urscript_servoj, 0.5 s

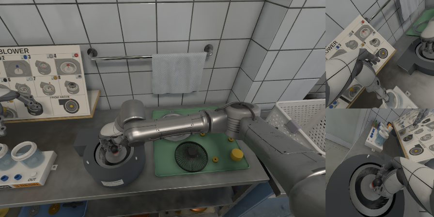R joints 64 22 -77 108 50 -57 28, 509 164 101, -2 -1 -100, 29 96 -2, 22, tips 15 30 134, 26 69 136, 7 68 135, -11 45 61. L joints 32 107 -40 129 82 -38 26, 533 439 278, 0 0 -100, -94 34 0, 104, tips 9 10 133, 25 -112 135, 6 -113 135, -11 -113 131. Torso joints 749. Base. Camera 139 -5 662, 72 -7 -69, -9 -100 0
servoj([1.1162, 0.3767, -1.3394, 1.8792, 0.8724, -0.9981, 0.4842]) # right
rq_move(200) # right
set_thumb([0.015, 0.030, 0.134]) # right
set_index([0.026, 0.069, 0.136]) # right
set_middle([0.007, 0.068, 0.135]) # right
set_ring([-0.011, 0.045, 0.061]) # right
servoj([0.5657, 1.8603, -0.7038, 2.2439, 1.4320, -0.6709, 0.4550]) # left
rq_move(0) # left
set_thumb([0.009, 0.010, 0.133]) # left
set_index([0.025, -0.112, 0.135]) # left
set_middle([0.006, -0.113, 0.135]) # left
set_ring([-0.011, -0.113, 0.131]) # left
set_torso([0.749])
set_base([0.000, 0.000, 0.0000])

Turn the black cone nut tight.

servoj([0.9783, 0.2249, -1.3252, 1.9110, 0.3810, -1.4984, 1.2588]) # right
rq_move(233) # right
set_thumb([0.015, 0.031, 0.134]) # right
set_index([0.026, 0.068, 0.135]) # right
set_ring([-0.011, 0.046, 0.061]) # right
servoj([0.5646, 1.8580, -0.7048, 2.2444, 1.4258, -0.6718, 0.4583]) # left
set_torso([0.750])
set_base([0.000, 0.000, -0.0007])
